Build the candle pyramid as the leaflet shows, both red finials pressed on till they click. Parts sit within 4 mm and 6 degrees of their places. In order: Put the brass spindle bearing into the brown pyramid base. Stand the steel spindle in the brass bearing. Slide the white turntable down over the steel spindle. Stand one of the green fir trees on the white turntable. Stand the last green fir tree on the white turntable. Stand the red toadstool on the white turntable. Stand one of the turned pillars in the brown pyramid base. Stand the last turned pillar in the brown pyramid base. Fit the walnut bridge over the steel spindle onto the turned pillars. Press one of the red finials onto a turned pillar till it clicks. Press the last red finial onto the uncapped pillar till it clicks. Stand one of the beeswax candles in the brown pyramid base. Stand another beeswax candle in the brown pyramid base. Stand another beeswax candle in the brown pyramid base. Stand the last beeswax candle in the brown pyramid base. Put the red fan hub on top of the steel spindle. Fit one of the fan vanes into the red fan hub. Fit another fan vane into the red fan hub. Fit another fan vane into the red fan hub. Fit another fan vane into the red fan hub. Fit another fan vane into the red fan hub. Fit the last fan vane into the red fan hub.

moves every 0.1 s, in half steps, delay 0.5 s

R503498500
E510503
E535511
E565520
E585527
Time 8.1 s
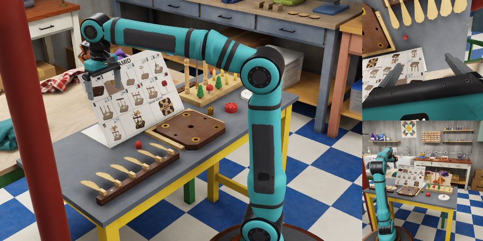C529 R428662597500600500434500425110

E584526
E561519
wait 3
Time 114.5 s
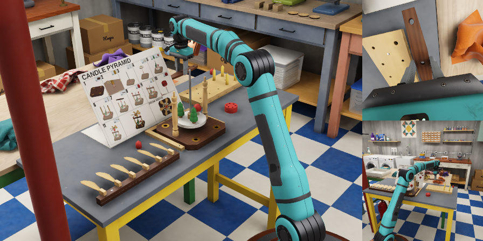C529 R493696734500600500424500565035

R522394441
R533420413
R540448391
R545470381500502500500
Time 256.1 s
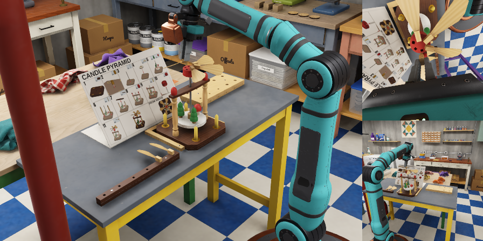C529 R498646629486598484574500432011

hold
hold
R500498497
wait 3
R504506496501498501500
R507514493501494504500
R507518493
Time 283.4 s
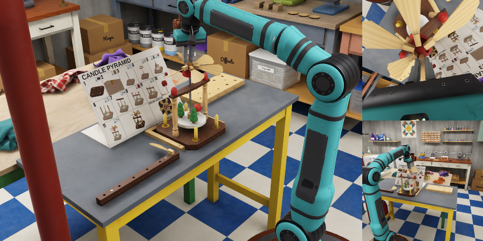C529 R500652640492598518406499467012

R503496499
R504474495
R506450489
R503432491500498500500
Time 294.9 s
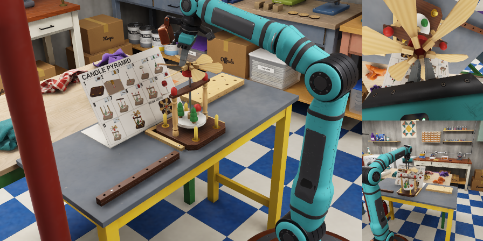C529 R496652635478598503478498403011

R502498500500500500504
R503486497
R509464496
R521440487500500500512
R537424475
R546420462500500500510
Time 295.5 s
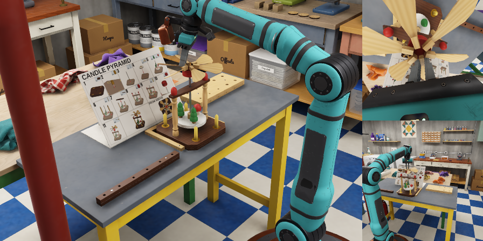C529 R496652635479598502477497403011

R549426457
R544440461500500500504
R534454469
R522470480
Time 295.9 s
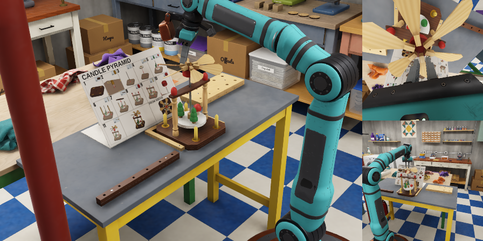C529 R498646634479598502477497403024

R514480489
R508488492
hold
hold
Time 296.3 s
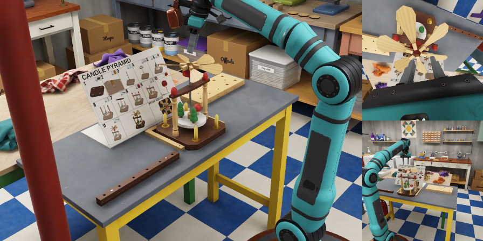C529 R506633627478598503477497403039

hold
R492512508500500500496
R482528519502502500487
R467548533502504500500
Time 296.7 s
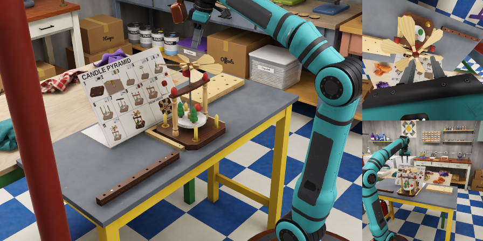C529 R508630625478598502477497403039

R460556539504506499495
R460552537
R468542529502504499500
R479528520502502499500
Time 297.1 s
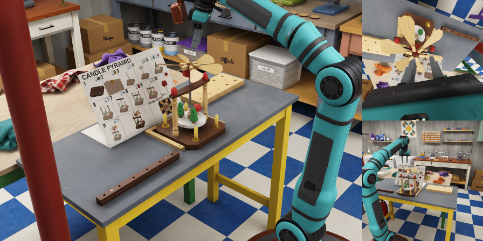C529 R507632626479598503476498403026

R485520514502502499497
R490512509
R495508504
R498502501
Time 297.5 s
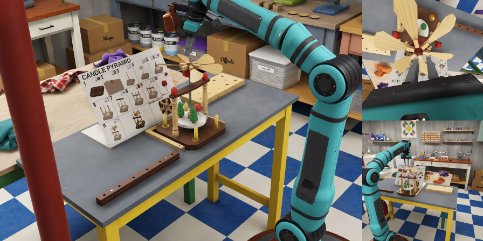C529 R500642633479598505474499404021

hold
hold
R500512500
R496524501
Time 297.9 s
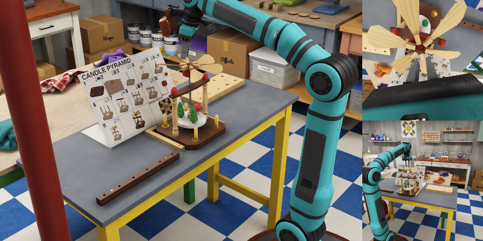C529 R497645636480598505473500404018

R494532502
R494528500
R498520499
R499514498
hold
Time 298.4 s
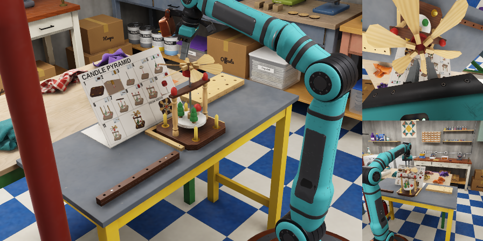C529 R497647636480598506473500404018

hold
hold
R500498500500500500482
hold
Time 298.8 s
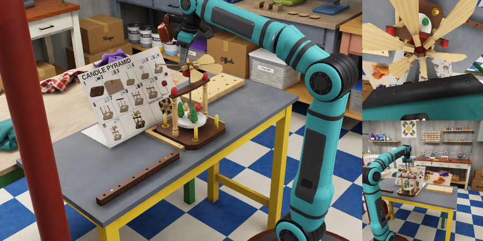C529 R496652636480598506473500404018

hold
hold
hold
hold
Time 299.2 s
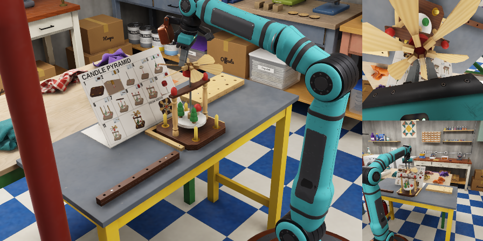C529 R496652636480598506473500404017

R501498498
R501496498501498502500
R503496495501496502500
R503496495501494502500
hold
R501498498502496501500
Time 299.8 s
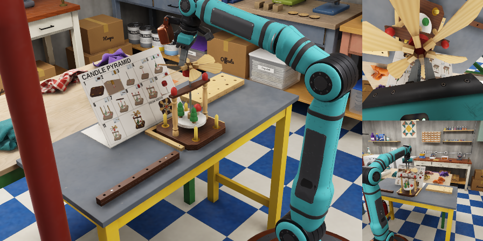C529 R495652636480598505473500404011

R501498498502496501500
R501498496500494502500
R501498496500494502500
hold
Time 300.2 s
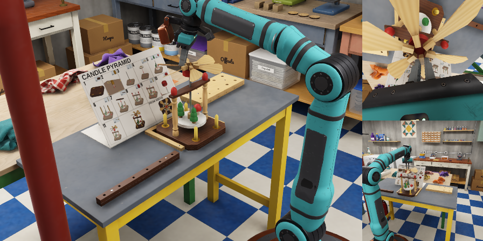C529 R496652636479598505475500403011

R502498498500496502500
R502498498500496502500
hold
hold
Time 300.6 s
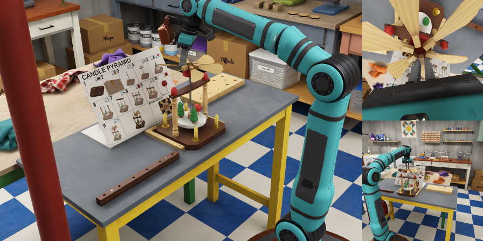C529 R496652635478597505478500402011

hold
R502498498500500500510
R502498498500500500504
R502494498
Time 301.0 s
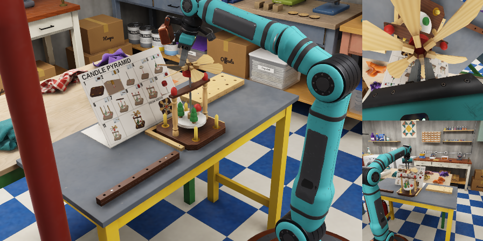C529 R496652635477597505481500402011

R507474497
R515452493500500500510
R529430480
R543422467500500500509
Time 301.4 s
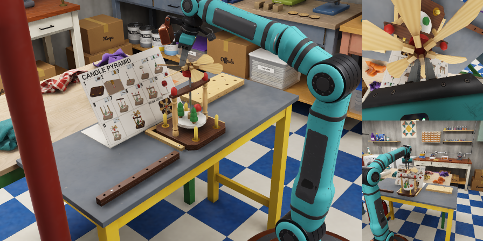C529 R496652635477597505481500402021

R549422458
R549430458500500500504
R538446466
R528462474
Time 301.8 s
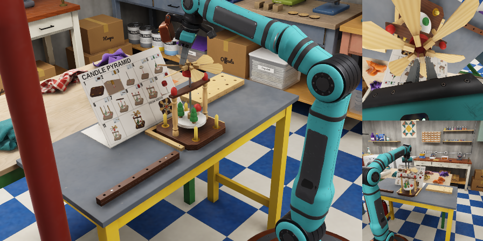C529 R497647635477597505481500402025

R517476482
R512484488
hold
R504496497500500500503
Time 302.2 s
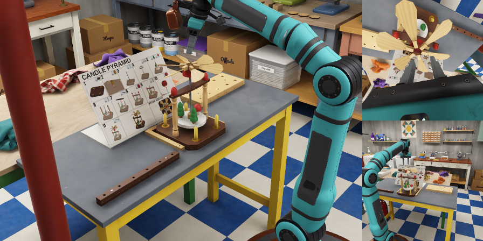C529 R506633627477597505481500402038

hold
hold
hold
hold
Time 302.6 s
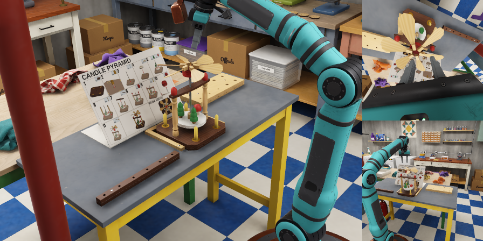C529 R508629625477597505481500402038

hold
hold
hold
hold
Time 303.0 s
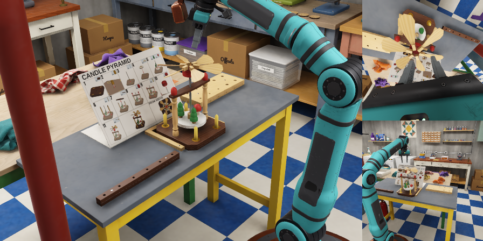C529 R508629625477597505481500402041

hold
hold
hold
hold
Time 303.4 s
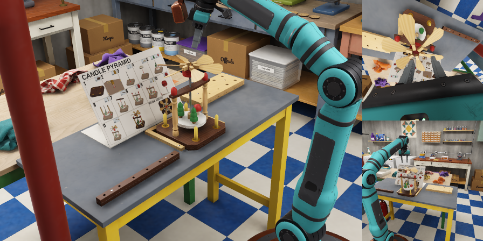C529 R508629625477597505481500402041

hold
hold
hold
hold
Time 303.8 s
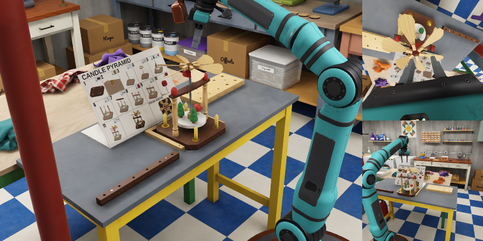C529 R508629625477597505481500402041

done
